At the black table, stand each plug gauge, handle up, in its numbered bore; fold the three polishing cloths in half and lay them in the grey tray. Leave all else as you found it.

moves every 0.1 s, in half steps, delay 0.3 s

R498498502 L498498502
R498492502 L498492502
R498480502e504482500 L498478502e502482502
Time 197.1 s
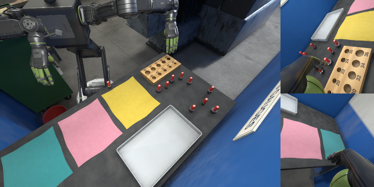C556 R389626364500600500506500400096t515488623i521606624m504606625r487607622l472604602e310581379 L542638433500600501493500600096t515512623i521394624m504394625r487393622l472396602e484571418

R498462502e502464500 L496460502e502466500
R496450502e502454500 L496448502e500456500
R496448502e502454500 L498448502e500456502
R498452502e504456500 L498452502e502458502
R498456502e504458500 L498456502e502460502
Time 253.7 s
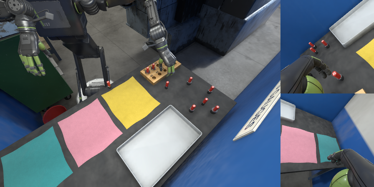C556 R389609364500600500506500400096t515488623i521606624m504606625r487607622l472604602e310563379 L536649385500600500435500576040t515481624i523426625m507426625r490460566l479461560e504577477

L502526496
L498516502
hold
hold
hold
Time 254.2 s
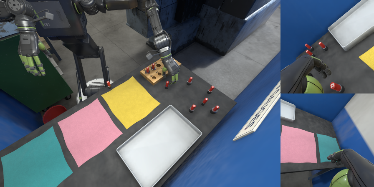C556 R389609364500600500506500400096t515488623i521606624m504606625r487607622l472604602e310563380 L540657378500600500436500576040t515481624i523426625m507426625r490460566l479461560e506585467

L498502500
L498510502
L500518502
L500524502
L498526504
L498524504
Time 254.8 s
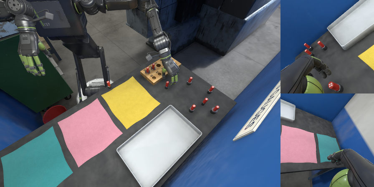C556 R389609364500600500506500400096t515488623i521606624m504606625r487607622l472604602e310563380 L540659378500600500435500576040t515481624i523426625m507426625r490460566l479461560e506585466

L498516502
L498510502
L500504502500500500500
hold
hold
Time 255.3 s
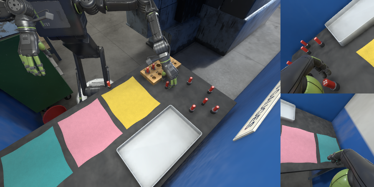C556 R389609364500600500506500400096t515488623i521606624m504606625r487607622l472604602e310563380 L541665378500600500436500576040t515481624i523426625m507426625r490460566l479461560e506587465

hold
Lt500495500i500505500m500505500
L496496502
Li500505500m500506500
L498496502t500496500i500505500m500506500
Lt500496500i500505500m500506500
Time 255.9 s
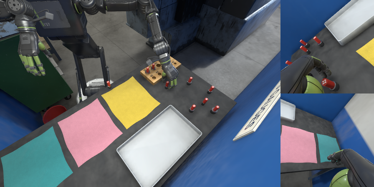C556 R389609364500600500506500400096t515488623i521606624m504606625r487607622l472604602e310563380 L541666378500600500436500576035t515479624i523428626m507428626r490460566l479461560e506587464

Li500505500m500506500
Lt500496500i500505500m500506500
Lt500496500i500505500m500506500
Lt500496500i500506500m500506500
Lt500496500i500506500m500506500
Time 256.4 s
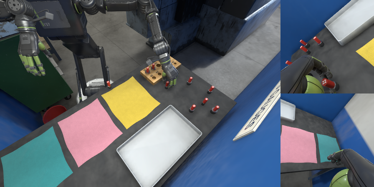C556 R389609364500600500506500400096t515488623i521606624m504606625r487607622l472604602e310563380 L541666378500600500436500576021t515473624i523436626m507437626r490460566l479461560e506587464

Lt499495500i500506500m500501500
Lt499500500i500506500
Lt500498499i500504499m499503498
Lt501490497i499504498m499508497r500500499l500500499
Lt502483495i499505497m499510496r500500497l500500497
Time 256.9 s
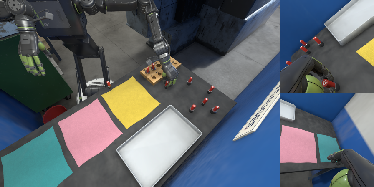C556 R389609364500600500506500400096t515488623i521606624m504606625r487607622l472604602e310563380 L541666378500600500436500576011t515470625i524444626m507442626r490460566l479461560e506587464

Lt502483495l501500497
Lr500500497
Li498506497r500500497l501499498
Ll500500498
Lt501484495m500509496r500500497l500500498
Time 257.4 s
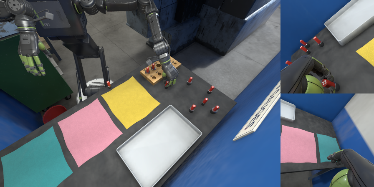C556 R389609364500600500506500400096t515488623i521606624m504606625r487607622l472604602e310563380 L541666378500600500436500576008t516468624i524446625m506444626r490460563l479461557e506587464

Lr500500497l500500498
L498492502l500499498
L498484502r499499498l500499498
L498468502l500499498
L498454502
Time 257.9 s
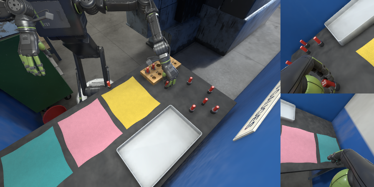C556 R389609364500600500506500400096t515488623i521606624m504606625r487607622l472604602e310563380 L541666378500600500436500576009t516468624i524445625m507444626r491460559l479460554e506587464

L496438502r500499499
L496424502t501482494i498507498m499510495l500499499
L498420516498500500500t501480493i498508497m499511494r500499499
L497430540i498509497r500499499e495474546
L498450566498500498500t501480493r500499499e488468566
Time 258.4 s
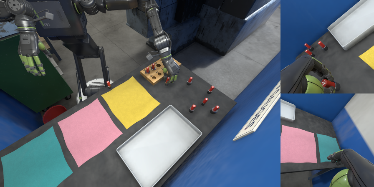C556 R389609364500600500506500400096t515488623i521606624m504606625r487607622l472604602e310563380 L541655378500600500435500576009t516468624i524445625m507444626r490459557l478459552e506585467

L500476586r500499499
L499494596
L497498598498500500500
L498510586498500498500
L498532564
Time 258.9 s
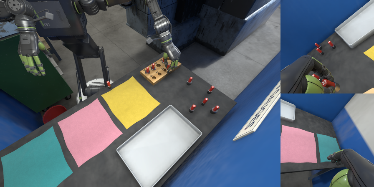C556 R389609364500600500506500400096t515488623i521606624m504606625r487607622l472604602e310563380 L541643393501600499435502576008t516468624i523446625m507444626r490457556l478458551e503576481

L497546540
L498546516
L498538502
L498526500
L496512502
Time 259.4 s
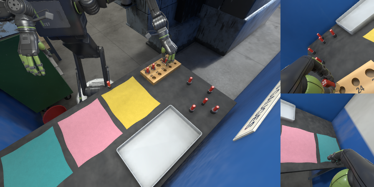C556 R389609364500600500506500400096t515488623i521606624m504606625r487607622l472604602e310563380 L541651411502600498435503576008t516468624i523446625m507444626r490457556l478458551e497569494

hold
hold
hold
hold
hold
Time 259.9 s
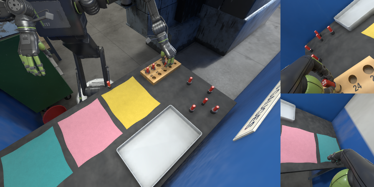C556 R389609364500600500506500400096t515488623i521606624m504606625r487607622l472604602e310563379 L541656411502600498435503576008t516468624i523446625m507444626r490457556l478458551e499571492

L498498502
L498502502
L498504502
L500504500502500498500
L500504500
L498502502
L496500502
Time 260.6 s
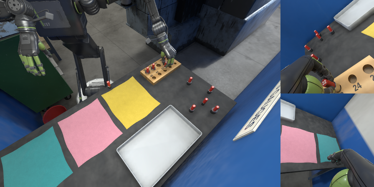C556 R389609364500600500506500400096t515488623i521606624m504606625r487607622l472604602e310563380 L541657411502600498435503576008t516468624i523446625m507444626r490457556l478458551e499571491

L496500502
hold
L498500502
hold
L498500500
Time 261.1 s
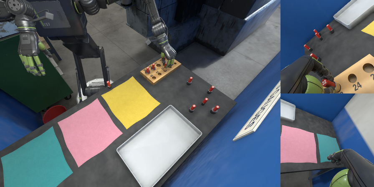C556 R389609364500600500506500400096t515488623i521606624m504606625r487607622l472604602e310563380 L541658411503600499435503576008t516468624i523446625m507444626r490457556l478458551e499572490

hold
L496500502
hold
L498500502
L498502502
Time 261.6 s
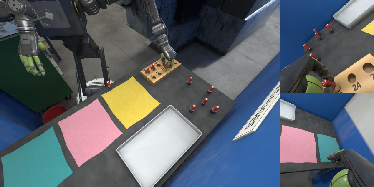C556 R389609364500600500506500400096t515488623i521606624m504606625r487607622l472604602e310563379 L541659410503600499435503576008t516468624i523446625m507444626r490457556l478458551e500572490

L498502502
L496502502
L496504502
L496504502
L498504502
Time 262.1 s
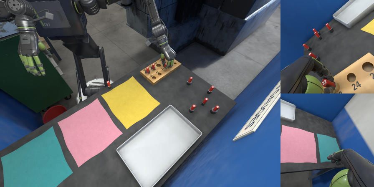C556 R389609364500600500506500400096t515488623i521606624m504606625r487607622l472604602e310563379 L541660411503600499435502576008t516468624i523446625m507444626r490457556l478458551e500572490

L498504502
L498504502
L496502502t500480493
L496500502
L498500502502500500500
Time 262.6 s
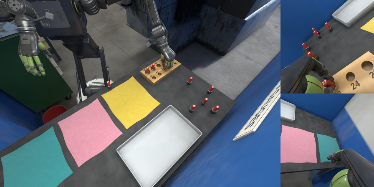C556 R389609364500600500506500400096t515488623i521606624m504606625r487607622l472604602e310563379 L541662411503600499435503576008t516468624i523446625m507444626r490457556l478458551e500573489

L498500502
L496500502
L496500502
L498500502
L498500502
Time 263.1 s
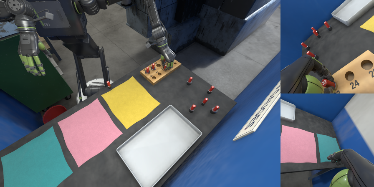C556 R389609364500600500506500400096t515488623i521606624m504606625r487607622l472604602e310563380 L541663411503600500436502576008t515468624i523446625m507444626r490457556l478458551e500574488

L498502502
hold
L498496502
hold
L498498502
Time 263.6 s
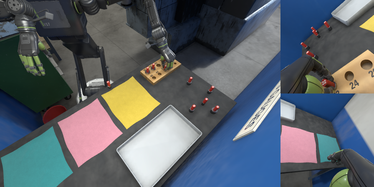C556 R389609364500600500506500400096t515488623i521606624m504606625r487607622l472604602e310563379 L541664410503600500435502576008t515468624i523446625m507444626r490457556l478458551e501574488

hold
hold
hold
Lt501486496i499506498m499508497
Lt500496499i500502499m500502499
Lt500501500i500499500m500499500
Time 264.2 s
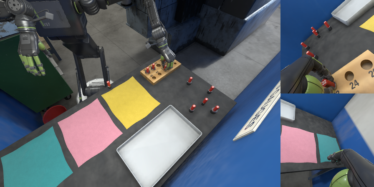C556 R389609364500600500506500400096t515488623i521606624m504606625r487607622l472604602e310563380 L541664410503600500435502576008t515468624i523446625m507444626r490457556l478458551e501574488

Lt500503500i500497500m500497500
Lt500505500i499494500m500494500r500500501
Lt500516500i501480500m500485499r500501502l500500503
Lt500512500i500482500m500484499r500502506l500501504
Lt500506500i500488500m499489500r500501504l501502506
Lt500499500i500497500m499496500r500501506l501502503
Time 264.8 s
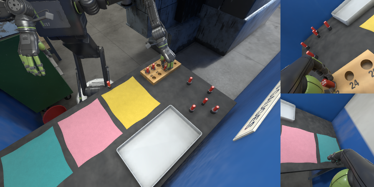C556 R389609364500600500506500400096t515488623i521606624m504606625r487607622l472604602e310563380 L541664411503600500435502576018t515473624i523441625m507439626r490457556l478458551e501574488

Lr500501505l500501502
Li500501500m500501500l500500502
hold
Lr500500501
Ll500500501
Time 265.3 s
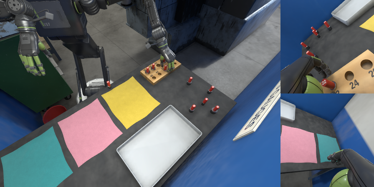C556 R389609364500600500506500400096t515488623i521606624m504606625r487607622l472604602e310563379 L541664410503600500435502576040t515481624i524425625m506425625r490460564l478460557e501574488

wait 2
L496488502l501501501
L496478502
L498464504
L494450502
L480442497500502500500
L462442491500504500500
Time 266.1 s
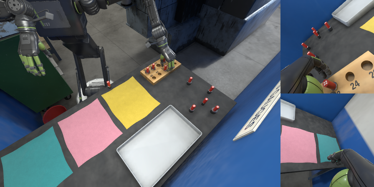C556 R389609364500600500506500400096t515488623i521606624m504606625r487607622l472604602e310563380 L541662411503600500435502576039t515481624i524426625m506426625r490460566l479461560e500573489

L438462482500508500500
L417486474500512500500
L409496471500514500500
L407498471500512502500
L407498471500512502500
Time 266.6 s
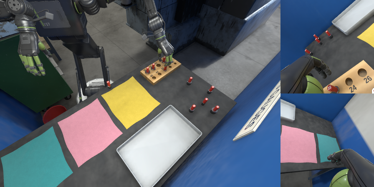C556 R389609364500600500506500400096t515488623i521606624m504606625r487607622l472604602e310563379 L533649408503600500438502578039t515481624i524426625m506426625r490460566l479461560e497568493

L409498471500514502500e510522486
L409498471500514502500
L407498473500512500500
L407498473500512500500
L409498471500514502500
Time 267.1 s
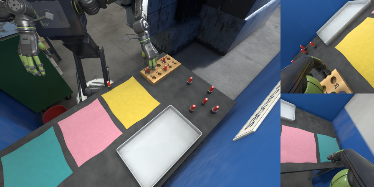C556 R389609364500600500506500400096t515488623i521606624m504606625r487607622l472604602e311563379 L509649400502600500448501585039t515481624i524426625m506426625r490460566l479461560e499571491

L409498471500514502500
L407498473500514502500
L407498473500512500500
L407498473500512500500
L407498473500514502500
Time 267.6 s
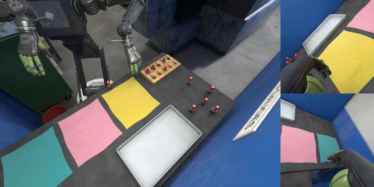C556 R389609364500600500506500400096t515488623i521606624m504606625r487607622l472604602e311563379 L484649391501600499459501591039t515481624i524426625m506426625r490460566l479461560e503578481

L411500473500514502500
L417504476500510500500
L429510478500508500500
L450524487
L472534495
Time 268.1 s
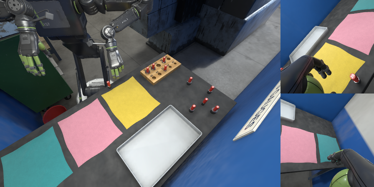C556 R389609364500600500506500400096t515488623i521606624m504606625r487607622l472604602e311563379 L459650383500600499471501596039t515481624i524426625m506426625r490460566l479461560e506588461

L488528500
L496518502
L498508502
hold
hold
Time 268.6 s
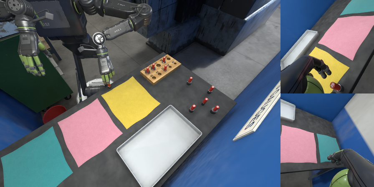C556 R389609364500600500506500400096t515488623i521606624m504606625r487607622l472604602e311563379 L448656380500600499474501597039t515481624i524426625m506426625r490460566l479461560e504597448

L498502502
L500508502
L500518500
L500526500
L500528502
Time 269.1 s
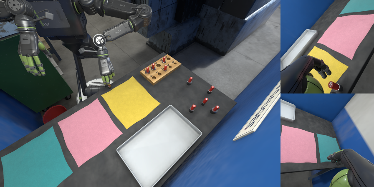C556 R389609364500600500506500400096t515488623i521606624m504606625r487607622l472604602e311563379 L448658380500600499474501597039t515481624i524426625m506426625r490460566l479461560e503597448

L500524502
L500518502e500500496
L498510502
L498502500
hold
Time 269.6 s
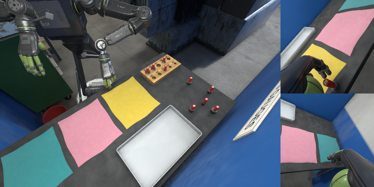C556 R389609364500600500506500400096t515488623i521606624m504606625r487607622l472604602e311563379 L449665379500600500474500597039t515481624i524426625m506426625r490460566l479461560e503600447

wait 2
Lt500495500i500505500m500505500
hold
Lt500495500i500505500m500505500
Lt500495500i500505500m500505500
Li500505500m500505500
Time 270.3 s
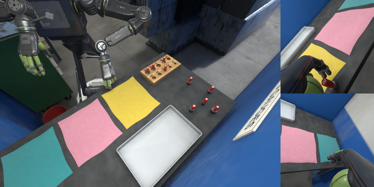C556 R389609364500600500506500400096t515488623i521606624m504606625r487607622l472604602e311563380 L449666379500600499474501597037t515480625i524427625m506427625r490460566l479461560e503599447

Lt499496500i500505500m500505500
Lt499495500i500505500m500505500
Lt500495500i500505500m500505500
Lt500495500i500506500m500505500
Lt500495500i500506500m500505500
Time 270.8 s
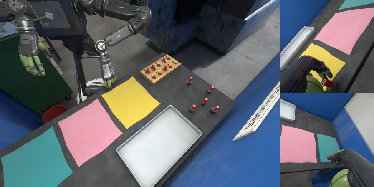C556 R389609364500600500506500400096t515488623i521606624m504606625r487607622l472604602e311563380 L449666379500600499474501597022t515472625i524436626m506436625r490460566l479461560e503599447

Lt500499500i500506500m500501500
Lt500498499i500502499m500502499
Lt501490497i499504498m500505498r500500499l500500499
Lt502482494i498506497m500508496r500500497l500500497
Lt502484495l501500497
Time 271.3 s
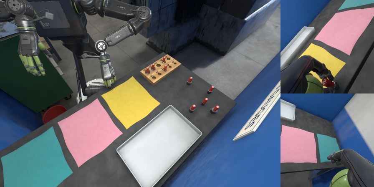C556 R389609364500600500506500400096t515488623i521606624m504606625r487607622l472604602e311563380 L449666379500600499474501597011t515468625i524443626m506441626r490460566l479461560e503599447

Lr500500497
Lr500500497l501499497
Lm499507497
Lr500500497l500500498
Lr500500497l500500498
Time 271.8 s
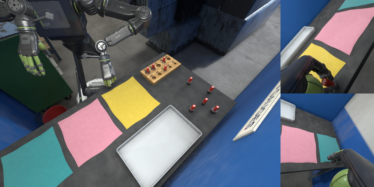C556 R389609364500600500506500400096t515488623i521606624m504606625r487607622l472604602e311563380 L449666379500600499474501597009t515466624i524444625m507442625r490460563l479461557e503599447

hold
L498492502
L498484502t500486496r499499498l500499498
L498470502
L498454502
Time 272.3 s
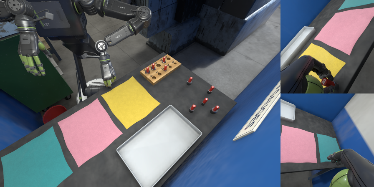C556 R389609364500600500506500400096t515488623i521606624m504606625r487607622l472604602e311563380 L449666379500600499474501597009t516466624i524443625m506442625r491460559l479460553e503600447

L498438502t501485495i499507498m500508497r500498499l500499499
L498424502t501483494i499508497m500509496
L512422508t501481493i498509496m500510495
L538434517500496500500t501480493r500499499
L563454526500492500500
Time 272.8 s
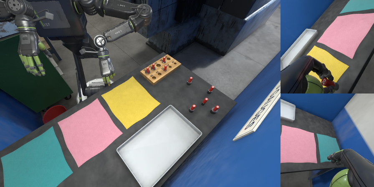C556 R389609364500600500506500400096t515488623i521606624m504606625r487607622l472604602e311563380 L449657379500600499474501597008t515466624i524443625m506442625r490459557l478459551e504596448

L579478534500490500500i498509497
L589492537498488500500
L591498537498488498500
L589498537500488498500
L589498537500488500500e480468577
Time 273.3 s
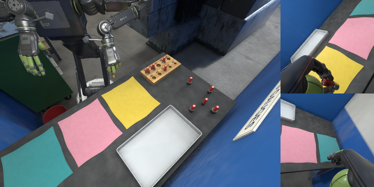C556 R389609364500600500506500400096t515488623i521606624m504606625r487607622l472604602e311563380 L461643384500600499469501595008t515466624i524444625m507442625r490457556l478458551e506586464

L589496537498488500500
L589496535498488498500
L589498537500488498500
L589498537500488498500
L587496536498488498500
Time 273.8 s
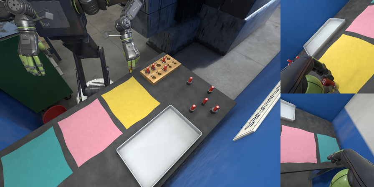C556 R389609364500600500506500400096t515488623i521606624m504606625r487607622l472604602e311563379 L486643394500600498459502591008t515466624i524444625m507441625r490457556l478458551e501576487

L589496537498488498500e483486528
L591496537498488500500e487492520
L587496536498488500500
L589496539500488498500
L589496537500488498500
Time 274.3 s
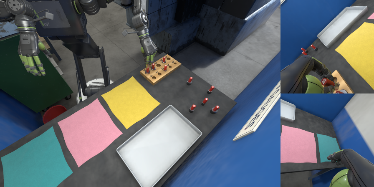C556 R389609364500600500506500400096t515488623i521606624m504606625r487607622l472604602e311563379 L512643404502600498448503586008t515466624i524444625m507441625r490457556l478458551e495569498

L589496537498488498500
L589496537498488498500e504510496
L579510532500490498500
L557532524
L534544515
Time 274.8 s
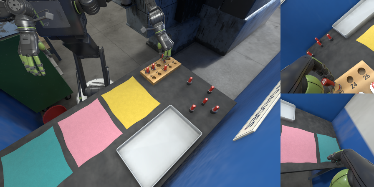C556 R389609364500600500506500400096t515488623i521606624m504606625r487607622l472604602e310563379 L537643414502600497439504579008t515466624i524444625m507441625r490457556l478458551e494567500

L514546508
L500538502
L496524502
L496512502
hold
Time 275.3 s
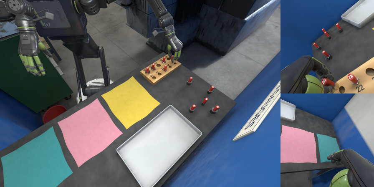C556 R389609364500600500506500400096t515488623i521606624m504606625r487607622l472604602e310563379 L551652419502600497436504577008t515466624i524444625m507441625r490457556l478458551e497571496

hold
hold
L496498500t502480493m499511495
hold
L496500502
L496504504500500502500
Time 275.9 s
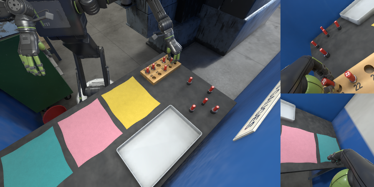C556 R389609364500600500506500400096t515488623i521606624m504606625r487607622l472604602e310563379 L551656419503600497436504577008t515466624i524444625m507441625r490457556l478458551e498572495

L496506502
L496504502
L496502502502500500500
L496500502
L496500500
